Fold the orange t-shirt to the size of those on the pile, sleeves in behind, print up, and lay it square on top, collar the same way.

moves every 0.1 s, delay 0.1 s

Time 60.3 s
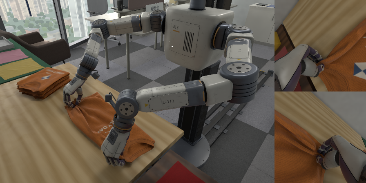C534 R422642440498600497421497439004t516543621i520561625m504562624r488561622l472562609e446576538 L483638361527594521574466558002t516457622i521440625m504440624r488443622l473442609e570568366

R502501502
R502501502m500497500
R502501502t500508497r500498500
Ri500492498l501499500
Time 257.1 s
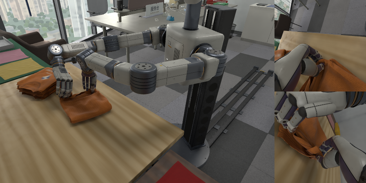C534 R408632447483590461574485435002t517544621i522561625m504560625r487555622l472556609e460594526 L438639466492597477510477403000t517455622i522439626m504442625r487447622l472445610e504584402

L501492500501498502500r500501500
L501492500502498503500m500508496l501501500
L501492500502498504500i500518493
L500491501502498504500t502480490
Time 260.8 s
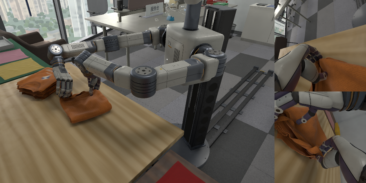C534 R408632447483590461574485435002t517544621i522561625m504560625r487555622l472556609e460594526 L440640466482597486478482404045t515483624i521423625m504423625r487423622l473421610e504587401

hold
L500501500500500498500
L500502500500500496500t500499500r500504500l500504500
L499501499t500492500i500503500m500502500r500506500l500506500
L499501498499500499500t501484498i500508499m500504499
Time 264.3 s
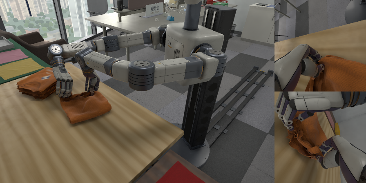C534 R408632447483590461574485435002t517544621i522561625m504560625r487555622l472556609e460595526 L439640462482593467481463409001t517458622i521441625m504442625r488447622l473445609e503583406

L500492500
L500491500502499501500
L500491501504497502500m500510496
L501492502506496503500e505497489
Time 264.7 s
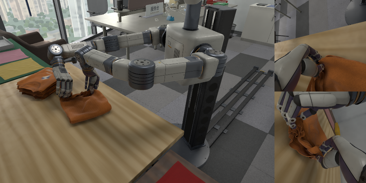C534 R408632447483590461574485435002t517544621i522561625m504560625r487555622l472556609e460595526 L439637462482593467481464409001t517458622i521441625m504442625r488447622l473445609e503581405

L502492504506496503500e505495490
L501492504506496502500t503472485l500501500
L501492505506496502500
L500494503505497501500
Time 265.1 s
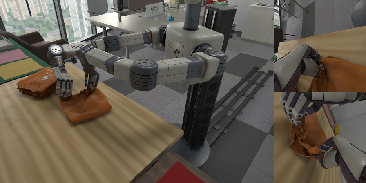C534 R408632447483590461574485435002t517544621i522561625m504560625r487555622l472556609e460595526 L440634463480594473487471405001t517458622i521441625m503443625r488447622l473445609e505580401

L501498501
hold
hold
hold
R500495499500501500500 L501496500501498502500
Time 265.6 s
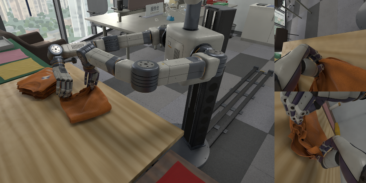C534 R408632447483590461574485435002t517544621i522561625m504560625r487555622l472556609e460595526 L440633464480595477490475404001t516458622i521441625m503442625r488447622l472446609e505580400

R501489499501502500500 L502491500502497504500
R501485499501502500500 L503487499503496505500
R501484498502502500500 L503487499504496505500
R500484498502503499500 L503487499504495505500
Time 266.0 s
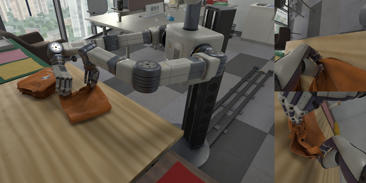C534 R408629447482591462573486433002t517544621i522561625m504560625r487555622l472556609e460593527 L440630464477595478494477403001t516458622i521441625m503442625r488447622l472446609e507579397

R501484497 L503487498504495505500
R501484498501502500500 L503486498503496505500
R501483497501502500500 L503486499503496505500
R501483497502503499500 L503486498503495506500
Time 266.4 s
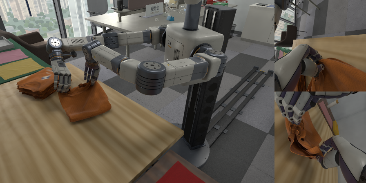C534 R408623446482592464571487431002t517544621i522561625m504560625r487555622l472556609e460590527 L441625463472594482502482402001t516457622i521441625m503442625r488447622l472446609e510578392

R502483497502504499500 L503486498503494506500
R502482496502504499500 L504485497503494507500
R502482497503504499500t502519491 L504485498502495507500e510488490
R502481496503504499500 L504485497502494507500
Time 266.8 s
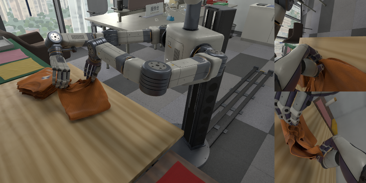C534 R409616445481593467567488427002t516544621i522561625m504560625r487555622l472556609e460586526 L442619463465592483510486402001t516457622i521441625m503442625r488447622l472446609e514576388

R502481495503504499500 L504484497502494506500
R503481495502503499500 L505484497503494506500
R503481495502503499500i499484494 L504484497502495506500
R502487497 L503490497501497504500
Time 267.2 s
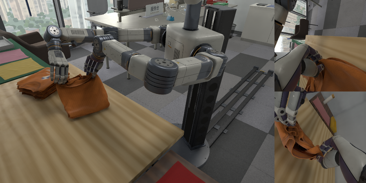C534 R409609443481594472563490423002t516544622i522561625m504560625r487555622l472556609e461581524 L443613462458589483519490402001t516457622i521441625m503442625r488447622l472446609e518571384

L501495499501499502500
hold
R499501500
hold
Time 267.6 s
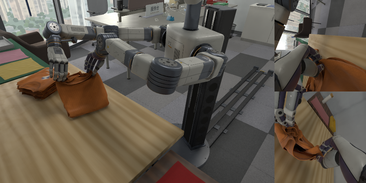C534 R410605443481594473562490422002t517544622i522561625m504560625r487555622l472556609e461579522 L444610461455588483522493403001t516457622i521441625m503442625r488447622l472446609e519570382

hold
hold
hold
R499500502500501500500 L499500502 B500500501
R498500507 L498500506 B500500505
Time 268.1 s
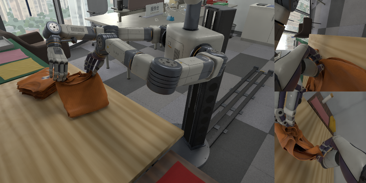C534 R410606443481594473562490422002t517544622i522561625m504560625r487555622l472556609e461579522 L444610461456588483522493403001t516457622i521441625m503442625r488447622l472446609e519571382

R496500513500502500500e496500517 L497500510500502500500 B500500510
R494500518500503500500 L497500514500503500500 B500500514
R494500519500504500500 L497500515500504500500 B500500516
R494500518 L497500515500503500500 B500500515
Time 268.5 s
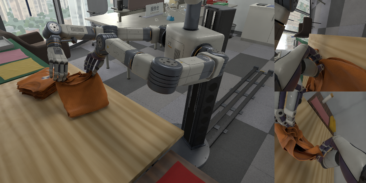C534 R410606443481594473562490422002t517544622i522561625m504560625r487555622l472556609e459580525 L444610461456588483522492403001t516457622i521441625m503442625r488447622l472446609e520571383

R496500513500502500500 L497500510500502500500 B500500511
R497499507 L498500506
hold
hold
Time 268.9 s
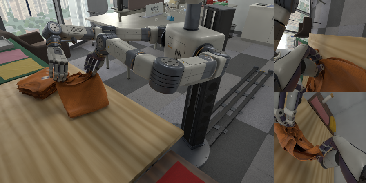C534 R410606442481595473562490422002t517544622i522561625m504560625r487555622l472556609e457581527 L444610461456588483522492403001t516457622i521441625m503442625r488447622l472446609e521571384

hold
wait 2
R500489500500502500500 L501489501500499503500
R500477500501504499500 L501478502501497505500
R500470500501504499500 L502470503501497507500
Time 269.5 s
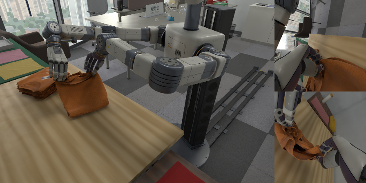C534 R410605443481595474561490422002t517544622i522561625m504560625r487555622l472556609e457580527 L444609461455588483523493403001t516457622i521441625m503442625r488447622l472446609e521570384

R501471500501504499500 L502471503501497507500
R500473499500505499500 L501473503501497507500
R499475500501505499500 L500476504501496507500
R499477500501505499500 L500477504501496507500e505485501
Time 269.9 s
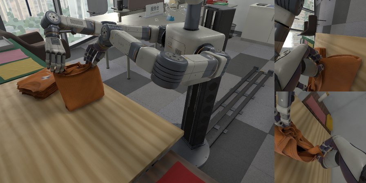C534 R410593443481595475557490418002t517544622i522561625m504560625r487555622l472556609e458574525 L444598462448583482527496404001t516457622i521441625m503442625r488447622l472446609e523566383

R500479500501505499500 L500479505501497507500
R499480502500506499500 L500481506501500506500
R497482505499507499500 L498483507501502505500
R494483509499508499500 L497484508500503504500
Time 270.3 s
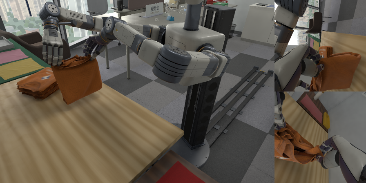C534 R410585443481596478550490414002t516544622i522561625m504560625r487555622l472556609e459569523 L444589464441579481531501405001t516457622i521441625m503442625r488447622l472446609e525561384

R492484513499508498500 L495484510500504505500
R490484518499508498500 L495485512501504505500
R488486521499508498500e499491516 L494486513501504505500
R486487524499508499500 L492488515501504504500
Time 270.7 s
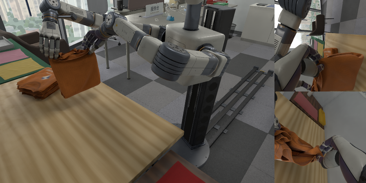C534 R407579447481596478542488410002t516544622i522561625m504560625r487555622l472556609e459566527 L442584467436575484527502404001t516457622i521441625m503442625r488447622l472446609e524560385

R485488526499508499500m500491496r500499500 L491489516501504504500
R484490528499507499500 L491491517501504505500
R484492527499507499500 L491492516500503505500
R489495519499505499500 L494495511500502503500
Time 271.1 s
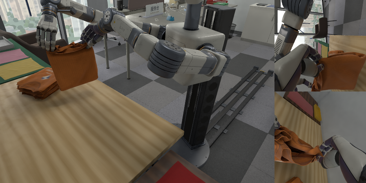C534 R401574458480596479531486406002t516544622i522561625m504560625r487554622l472556609e459564533 L439579474431571489521506402001t516457622i521441625m503442625r488447622l472446609e521559389

hold
R500499501
hold
hold
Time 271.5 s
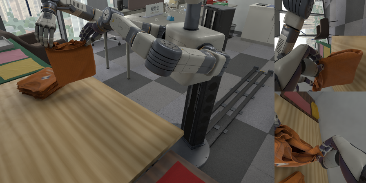C534 R399573463480596479527485405002t516544622i522561625m504560625r487554622l472556609e459564536 L437577477429569490519506402001t516457622i521441625m503442625r488447622l472446609e519559391

hold
hold
R500500500i498484494
hold
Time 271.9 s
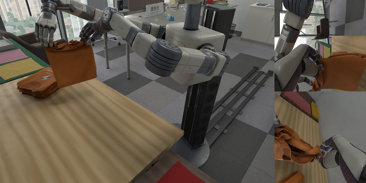C534 R399573463480596479527485405002t516544622i522561625m504560625r487554622l472556609e459563536 L437577477429569491519506402001t516457622i521441625m503442625r488447622l472446609e519559391

hold
hold
hold
hold
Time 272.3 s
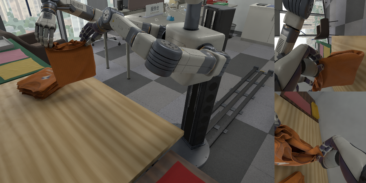C534 R399573463480596479527485405002t515544622i522561625m503560625r487554622l472556609e459563536 L437577477429569491519506402001t516457622i521441625m503442625r488447622l472446609e519559391

hold
hold
hold
hold
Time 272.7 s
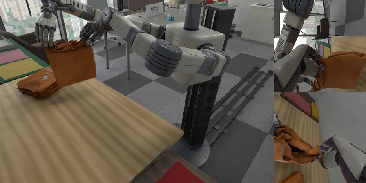C534 R399573463480596479527485405002t515544622i521561625m503560625r487554622l472556609e459563536 L437577477429569491519506402001t516457622i521441625m503442625r488447622l472446609e519559391

hold
hold
R498500503500501500500 L499500502
R497500507500502500500 L498500504500501501500
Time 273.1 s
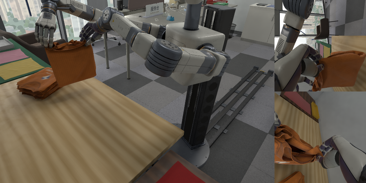C534 R399573463480596479527485405002t515544622i521561625m503560625r487554622l472556609e459563536 L437577477429569491519506402001t516457622i521441625m503442625r488447622l472446609e519559391

R495500511499504499500 L497501506500502502500
R494500514499504499500 L496501508500503502500
R493500517499505499500 L495501509500503502500
R492500520499506499500 L494501511501503502500e495501507
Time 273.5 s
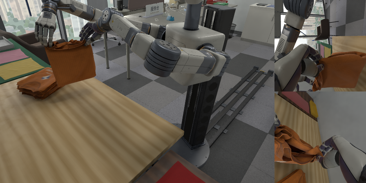C534 R397573466480596479523484404002t515544622i521561625m503560625r487554622l472556609e458564539 L436578479427568492517507402001t516457622i521441625m503442625r488447622l472446609e518560392

R490500523499507499500 L493502513501504503500e495501507
R489499525499508499500 L492502514500504504500e494503508
R488499527498509499500 L491502515500505504500e492506509
R487500528498509499500 L490503515501505504500
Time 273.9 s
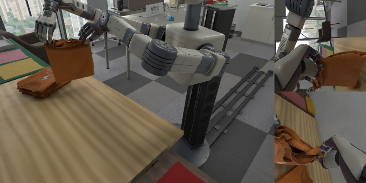C534 R393572475480596480514482403002t515544622i521560625m503560625r487554622l472556609e458566546 L433578484424565496512508401000t516457622i521441625m503442625r488447622l472446609e516561395

R486500530498509498500e502501521 L489503516501506504500
R485500531498510498500e502500520 L488503517501506504500
R484499532498511498500l500499500e504499521 L487502517501506505500
R484501533498511498500 L486503517500506505500
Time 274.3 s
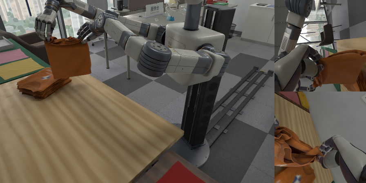C534 R388572486479596480501479402002t515544622i521560625m503560625r487554622l472556609e458566554 L429579490421561503504509400000t516457622i521441625m503442625r488447622l472446609e512564399

R483501532498511498500 L485503516500506505500
R482501532498512499500 L484504516501506505500
R482501530498512500500 L482504515501505504500
R483501529498511501500 L481504514501504503500
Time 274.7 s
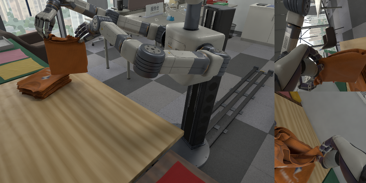C534 R382573499479596480486477404002t514544622i521560625m503560625r487554622l472555609e459567561 L423580497418556510495510401000t516457622i521441625m503442625r488447622l472446609e508569405

R482502528498510502500 L480503513501503502500
R482502526498510502500 L480503512501503502500e492506519
R482502524499510502500 L480504510501503502500i498520492e493500519
R483502522499509502500 L480503509501503502500e494499519
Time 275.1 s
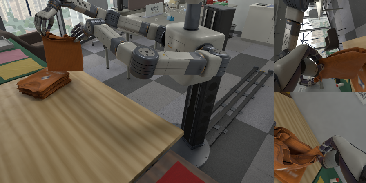C534 R376573509475595481474474407002t514544622i521560625m503560626r487554622l472555609e460568566 L417581502417554514491511401000t516457622i521441626m503442625r488447622l472446609e504573412

R484502520499509502500 L481503508501502502500e494502519
R484502519499509502500 L481503508501502502500e495503519
R485502517499508502500 L482503507501502502500e494503520
R486502516498507502500 L483503506500502502500t505473486i503521492e495502520
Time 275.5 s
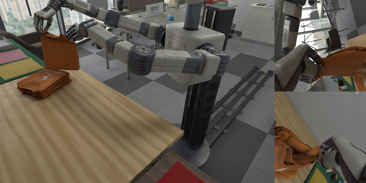C534 R368574518470594483462472412002t514544622i521560625m503560626r487554622l472555609e461568568 L408583506416551518486512402000t514456622i517441626m503442625r488447622l472446609e502573420

R488502514499507501500 L485502505500502502500e496501519
R489502513499506501500 L486502505m501511495e497501519
R490501510499505501500 L488501504501501501500r500501499l500501500e496503517
R492501508499504501500 L490501504501501501500t502472485e497503515
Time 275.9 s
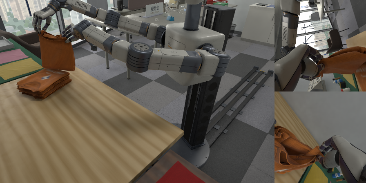C534 R363575524467593484455470416001t514544622i521560625m503560626r487554622l472555609e461569568 L402584509415550520483512402000t517457622i525442626m503442625r488447622l472446609e501574428

R494501507500504501500 L492502503m501511495r500501500e498502512
R495501506500503501500 L494502502500501501500e499500510
Lr500501500
hold
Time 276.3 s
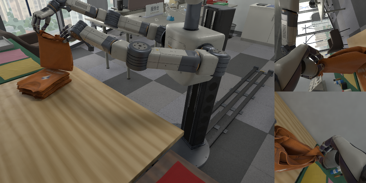C534 R361576527465592485451468419001t513544622i521560625m503560626r487554622l472555609e461569568 L398584510415549522482512402000t517457622i525442626m503443625r488448622l472447609e500575433

hold
hold
hold
hold
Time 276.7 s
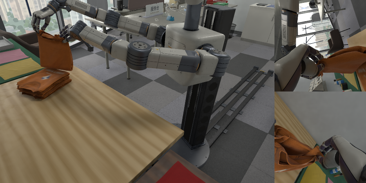C534 R360575527465592485451468419001t513544622i521560625m503560626r487554622l472555609e461569567 L398584510415548522482512402000t517457622i525442626m503443625r488449622l472447609e500575433

hold
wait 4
R503500506500501499500
R507500512 L499500500
R509500516 L499500500500501500500
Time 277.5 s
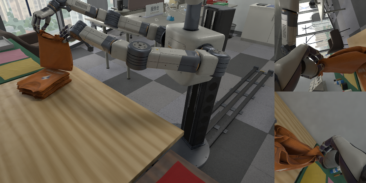C534 R361576529465593485450469419001t513544622i521560625m503560626r487554622l472555609e461569568 L398584510415548522482512402000t517457622i525442626m503443625r488449622l472447609e500575433

R509500515500500499500 L500500501
R508501512500501499500 L500500500499501499500e500496503
R506501510500501499500 Le501495502
R505502508500501499500 L500500500
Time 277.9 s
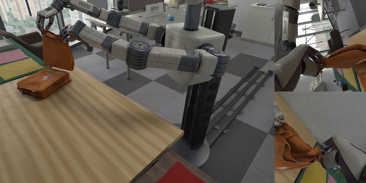C534 R365576534466593486449469420001t513544622i521560625m503560626r487554622l472555609e463571575 L398584510416549523481512403000t517457622i525442626m503443625r488449622l472447609e500575434

R503502506 L500502501500501500500
R502503503500501499500 L500502500
R501505502 L500503499500501500500
R501508501499501499500 L500504499
